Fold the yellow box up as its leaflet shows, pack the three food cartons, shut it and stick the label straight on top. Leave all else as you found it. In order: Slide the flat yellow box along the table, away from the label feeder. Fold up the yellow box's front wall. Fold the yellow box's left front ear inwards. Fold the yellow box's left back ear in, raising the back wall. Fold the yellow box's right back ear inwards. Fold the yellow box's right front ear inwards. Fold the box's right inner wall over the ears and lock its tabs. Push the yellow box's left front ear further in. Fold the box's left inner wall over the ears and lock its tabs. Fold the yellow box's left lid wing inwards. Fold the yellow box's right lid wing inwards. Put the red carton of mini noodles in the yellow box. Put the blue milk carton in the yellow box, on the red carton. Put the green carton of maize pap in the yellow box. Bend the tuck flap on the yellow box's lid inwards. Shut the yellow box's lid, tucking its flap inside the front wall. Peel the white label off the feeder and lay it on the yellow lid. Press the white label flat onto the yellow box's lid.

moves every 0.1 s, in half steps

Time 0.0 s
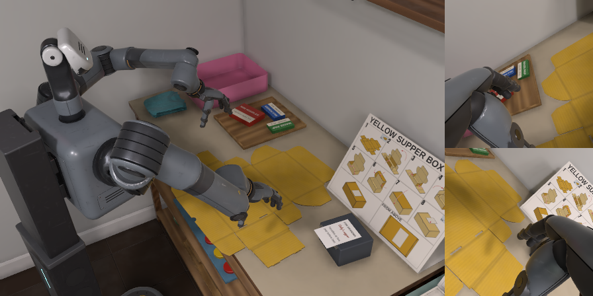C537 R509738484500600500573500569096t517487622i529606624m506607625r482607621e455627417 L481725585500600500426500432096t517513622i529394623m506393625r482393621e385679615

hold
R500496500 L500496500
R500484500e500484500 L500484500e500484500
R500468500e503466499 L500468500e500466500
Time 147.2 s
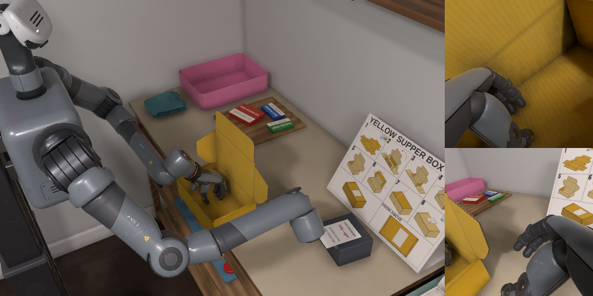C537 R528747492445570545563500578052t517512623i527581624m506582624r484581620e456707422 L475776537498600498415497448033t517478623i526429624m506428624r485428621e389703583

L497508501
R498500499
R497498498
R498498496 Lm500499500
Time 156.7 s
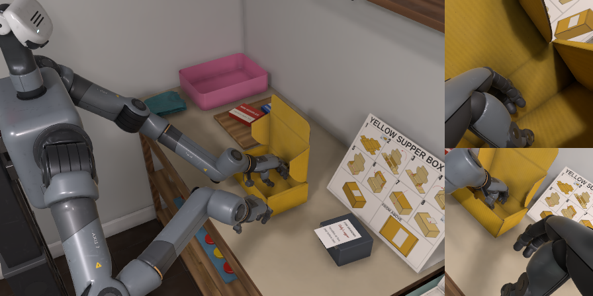C537 R503740477493598519569491572052t517512623i527581625m506581624r484581620e429698385 L531772553533593517417537458035t517479624i526428625m506427625r485428621e417697554

L462462492497500505500
L464434501494500513500e479474589
L467416510491500518500e486458586
L468410513489500521500e487452577
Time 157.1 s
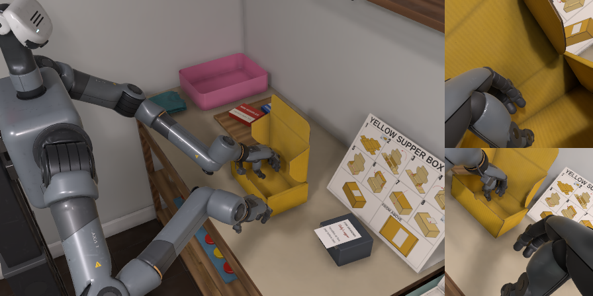C537 R503740477493598519569491572052t517512623i527581625m506581624r484581620e429698385 L524761552528595514415531457035t517479624i526428625m506427625r485428621e412692573

L449430517493504519500
L419462522495508511500
L402482528498510506500
R497498501498500499500 L400486531500510504500
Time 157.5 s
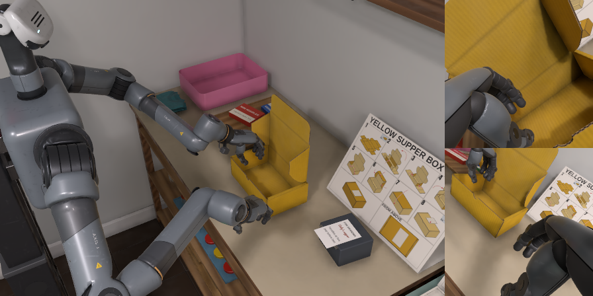C537 R503740477493598519569491572052t517512623i527581625m506581624r484581620e429698385 L508749557518598508411520460035t517479624i526428625m506427625r485428621e400687589

R489500469497506498500 L402486535498508506500e421476564
R476502426494516494500 L406488540e421470557
R471502401492522490500 L408486544e417470549
R467500396493522488500 L408484548498500503500e414466542
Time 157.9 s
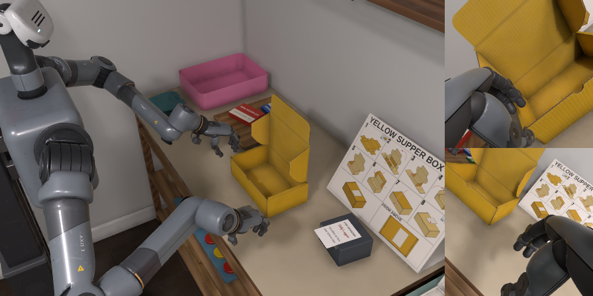C537 R500741463499599515576491564052t517512623i527581625m506581624r484581620e416695379 L487745566516598507409518463035t517479624i526428625m506427625r485428621e382681602

R466500398492522490500 L408486551e411458538
R467502399491522492500 L411488555e411454531
R470504398492522490500 L412488556e411448524
R472504399492522490500 L412486553500498504500
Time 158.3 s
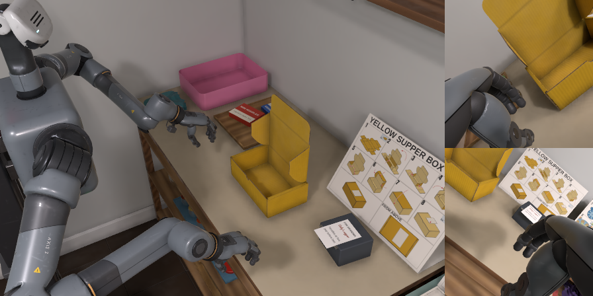C537 R493741440509599510585488551052t517512623i527581625m506581624r484581620e393688375 L467742577515599506409516463035t517479624i526428625m506427625r485428621e362671609

R478502427493516493500 L411484550
R491500470 L411486550
L413488554499500502500
L416488553498498503500
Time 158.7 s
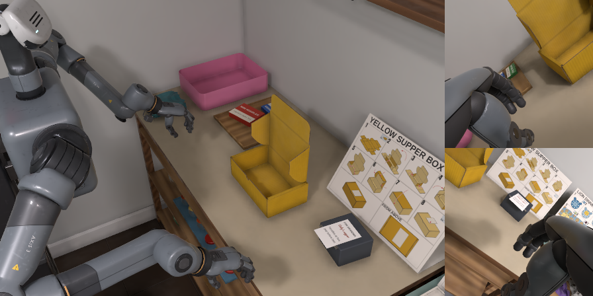C537 R490741431513599506588486546052t517512623i527581625m506581624r484581620e384685376 L447739588514599506409515462035t517479624i526428625m506427625r485428621e343656609

L441490536
L475496513
hold
hold
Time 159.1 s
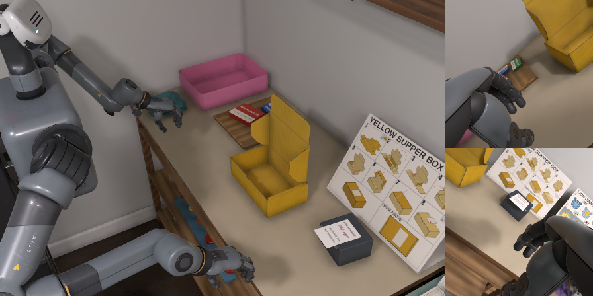C537 R490741431512599506588486546052t517512623i527581625m506581624r484581620e384685376 L439737593513599505409514461035t517479624i526428625m506427625r485428621e337648607

hold
B500500503
B501500509
R498500499 B501500518
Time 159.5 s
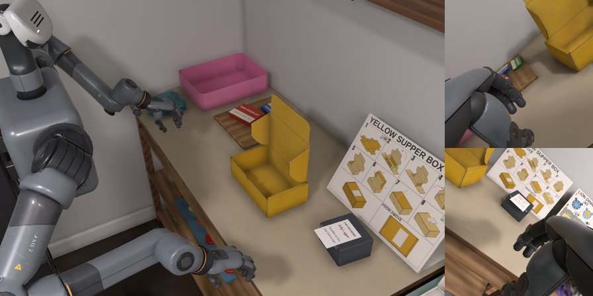C537 R491741432512599506587486546052t517512623i527581625m506581624r484581620e385685377 L438737593513599505409514460035t517479624i526428625m506427625r485428621e336648607

B501500528
R501500503 L499500502 B502500536
B503500543
L499500502 B503500549
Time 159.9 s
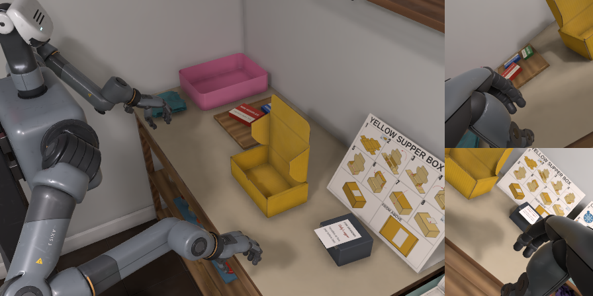C537 R496741446512599507582486555052t517512623i527581625m506581624r484581620e397686380 L427737601512599507414514451035t517479624i526428625m506427625r485428621e324648603

L499500502 B503500555
B503500561
B504500566
R499500502 B504500571
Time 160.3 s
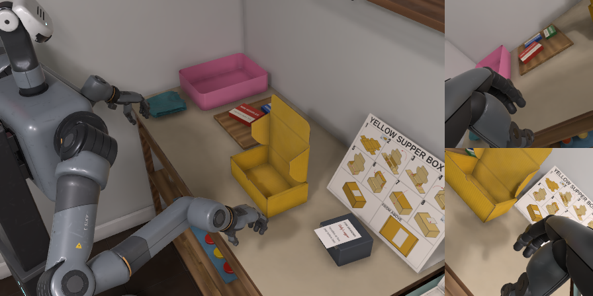C537 R501741470510599509571486569052t517512623i527581625m506581624r484581620e416686387 L405737610510599509424514436035t517479624i526428625m506427625r485428621e303648594

R501500503500498500500 B504500575
B505500578
L498500499 B505500580
B505500582
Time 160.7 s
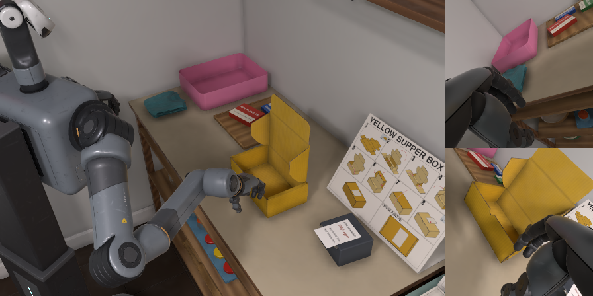C537 R502741503508599511552486584052t517512623i527581625m506581624r484581620e439685402 L375737617508599511441514420035t517479624i526428625m506427625r485428621e280648576

B505501583
B504501582
B504501580
B505501577
